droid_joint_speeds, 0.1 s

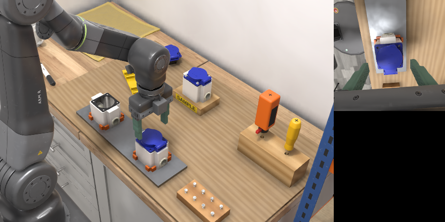R joints -6 18 107 0 54 -85, 417 -26 146, 0 0 -100, 100 2 0, 80. Torso joints 487. Base. Camera -132 -709 991, 49 56 -67, 75 -66 1

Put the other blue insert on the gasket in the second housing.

[-0.03, 0.00, 0.00, -0.01, 0.00, 0.04, 0.27, 0.000, 0.000, 0.130, 0.00]
